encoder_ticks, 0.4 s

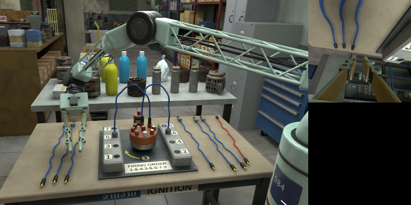R joints 38 76 54 35 90 36, 826 -369 107, -6 78 -62, -100 -7 1, 25. Torso joints 238. Base. Camera 675 586 655, -17 -92 -35, -99 17 3
2478,2910,2659,2452,3076,2454,25,238,0,0,2048

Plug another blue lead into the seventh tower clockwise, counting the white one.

2461,2908,2748,2563,2986,2460,25,238,0,0,2048
